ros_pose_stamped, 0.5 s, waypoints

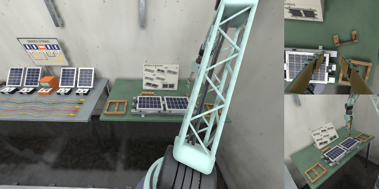R 376 -752 1013, 0 0 -100, -71 -71 0, 60. Base. Camera 45 156 1605, 59 -49 -64, -64 -77 0
pose: {position: {x: 0.3758, y: -0.7520, z: 1.0134}, orientation: {x: 0.924, y: -0.383, z: 0.002, w: 0.000}}
gripper: {position: 0.0598}
base: {forward: 0.0000, left: 0.0000, turn_left: 0.000}

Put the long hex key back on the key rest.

finished: true
